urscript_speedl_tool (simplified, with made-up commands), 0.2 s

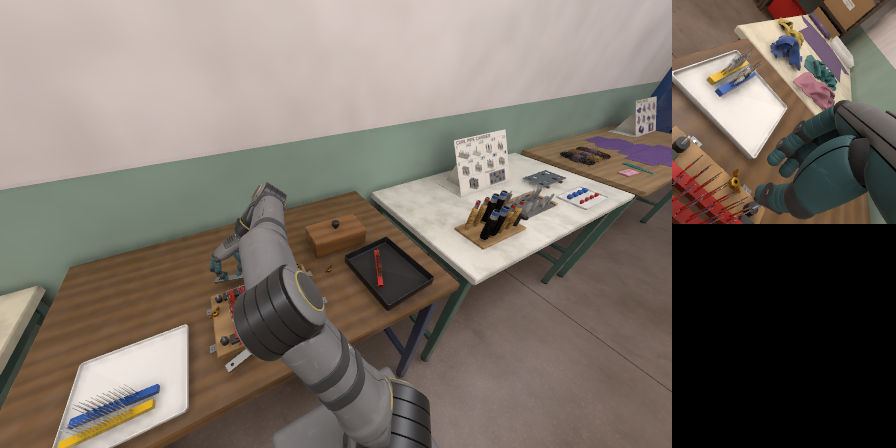R -261 466 389, -12 99 -6, -88 -13 -47, 17, tips 12 25 105, 18 54 106, 3 54 105. Base. Head -26 38. Camera 652, 0 62 78, 100 0 0

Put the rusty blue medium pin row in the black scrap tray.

speedl(in_tool([0.007, 0.010, -0.043, 0.05, -0.08, -0.01]), a=5)
rq_move(201)
set_thumb([0.000, 0.000, 0.000])
set_index([0.000, 0.000, 0.000])
set_middle([0.000, 0.000, 0.000])
set_base([0.000, 0.000, 0.00])
set_head([0.00, 0.00])
